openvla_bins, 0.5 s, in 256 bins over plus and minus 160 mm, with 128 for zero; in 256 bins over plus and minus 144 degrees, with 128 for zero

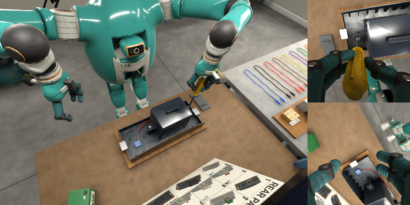R -260 16 493, -6 55 83, 4 -83 56, 55, tips 0 -37 146, 12 35 147, -12 35 147. L 179 -60 620, -6 55 83, -95 22 -21, 13, tips 0 15 144, 12 -14 145, -12 -17 146. Base. Camera 742, 6 -55 -83

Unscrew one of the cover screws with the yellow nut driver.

128 128 128 128 128 128 112 128 128 128 128 128 128 128 128 128 129 129 127 132 98 82 0 128 128 128 128 128 128 128 128 128 128 128 128
